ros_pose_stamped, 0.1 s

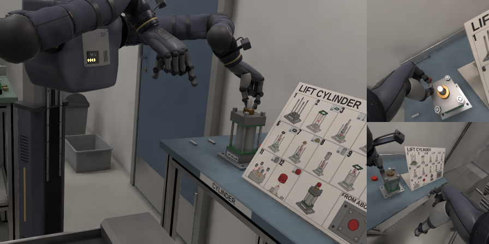R 468 -109 254, 1 26 -97, 100 -5 0, 72, tips 15 -12 123, 15 106 124, 6 44 74, -10 40 66, -21 39 60. L 594 150 169, 17 -11 -98, -54 -84 0, 3, tips 16 -34 124, 16 -59 126, 7 -45 62, -10 -43 56, -22 -42 51. Base. Camera 985 -1028 427, -45 86 -26, 87 48 9
right_pose: {position: {x: 0.4680, y: -0.1091, z: 0.2536}, orientation: {x: -0.719, y: -0.683, z: -0.095, w: 0.090}}
right_gripper: {position: 0.0718}
right_thumb: {thumb_x: 0.0151, thumb_y: -0.0123, thumb_z: 0.1230}
right_index: {index_x: 0.0155, index_y: 0.1055, index_z: 0.1238}
right_middle: {middle_x: 0.0059, middle_y: 0.0435, middle_z: 0.0741}
right_ring: {ring_x: -0.0101, ring_y: 0.0403, ring_z: 0.0661}
right_little: {little_x: -0.0211, little_y: 0.0386, little_z: 0.0599}
left_pose: {position: {x: 0.5941, y: 0.1499, z: 0.1691}, orientation: {x: 0.954, y: -0.282, z: 0.100, w: 0.028}}
left_gripper: {position: 0.0034}
left_thumb: {thumb_x: 0.0156, thumb_y: -0.0336, thumb_z: 0.1244}
left_index: {index_x: 0.0160, index_y: -0.0589, index_z: 0.1257}
left_middle: {middle_x: 0.0068, middle_y: -0.0452, middle_z: 0.0623}
left_ring: {ring_x: -0.0101, ring_y: -0.0434, ring_z: 0.0555}
left_little: {little_x: -0.0221, little_y: -0.0419, little_z: 0.0509}
base: {forward: 0.0000, left: 0.0000, turn_left: 0.000}

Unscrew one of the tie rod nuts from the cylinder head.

right_pose: {position: {x: 0.4678, y: -0.1085, z: 0.2542}, orientation: {x: -0.719, y: -0.683, z: -0.095, w: 0.090}}
right_gripper: {position: 0.0717}
right_thumb: {thumb_x: 0.0149, thumb_y: -0.0120, thumb_z: 0.1231}
right_index: {index_x: 0.0154, index_y: 0.1056, index_z: 0.1240}
right_middle: {middle_x: 0.0059, middle_y: 0.0434, middle_z: 0.0747}
right_ring: {ring_x: -0.0102, ring_y: 0.0406, ring_z: 0.0659}
right_little: {little_x: -0.0214, little_y: 0.0389, little_z: 0.0606}
left_pose: {position: {x: 0.5939, y: 0.1502, z: 0.1725}, orientation: {x: 0.874, y: -0.474, z: 0.090, w: 0.053}}
left_gripper: {position: 0.0072}
left_thumb: {thumb_x: 0.0151, thumb_y: -0.0307, thumb_z: 0.1244}
left_index: {index_x: 0.0159, index_y: -0.0619, index_z: 0.1257}
left_middle: {middle_x: 0.0067, middle_y: -0.0453, middle_z: 0.0622}
left_ring: {ring_x: -0.0104, ring_y: -0.0428, ring_z: 0.0556}
left_little: {little_x: -0.0217, little_y: -0.0419, little_z: 0.0508}
base: {forward: 0.0001, left: 0.0000, turn_left: 0.000}
